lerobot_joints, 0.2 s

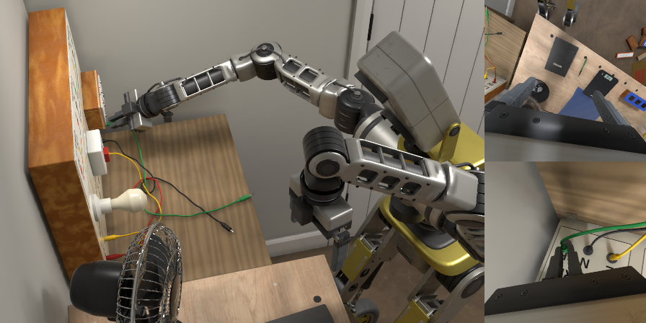R joints 92 80 -107 68 50 -32 21, 520 -704 105, 63 -54 -56, 26 83 -50, 10. L joints 151 12 -132 49 -32 115 -153, 437 162 472, 0 0 -100, 0 100 0, 110. Torso joints 361. Base. Camera 870 705 1367, -33 -61 -72, -87 50 -2
{"right_j1.pos": 92.1, "right_j2.pos": 80.0, "right_j3.pos": -107.4, "right_j4.pos": 68.2, "right_j5.pos": 49.8, "right_j6.pos": -32.5, "right_j7.pos": 21.1, "right_grip.pos": 9, "left_j1.pos": 150.8, "left_j2.pos": 12.0, "left_j3.pos": -131.6, "left_j4.pos": 49.0, "left_j5.pos": -32.3, "left_j6.pos": 114.6, "left_j7.pos": -152.7, "left_grip.pos": 100, "t1.pos": 360.9, "forward.pos": 0.0, "left.pos": 0.0, "turn_left.pos": 0.0}

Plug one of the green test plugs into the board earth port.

{"right_j1.pos": 90.5, "right_j2.pos": 78.3, "right_j3.pos": -107.9, "right_j4.pos": 64.6, "right_j5.pos": 51.6, "right_j6.pos": -29.8, "right_j7.pos": 20.0, "right_grip.pos": 0, "left_j1.pos": 150.7, "left_j2.pos": 11.9, "left_j3.pos": -131.6, "left_j4.pos": 48.9, "left_j5.pos": -32.3, "left_j6.pos": 114.7, "left_j7.pos": -152.7, "left_grip.pos": 100, "t1.pos": 360.9, "forward.pos": 0.2, "left.pos": -0.1, "turn_left.pos": 0.0}
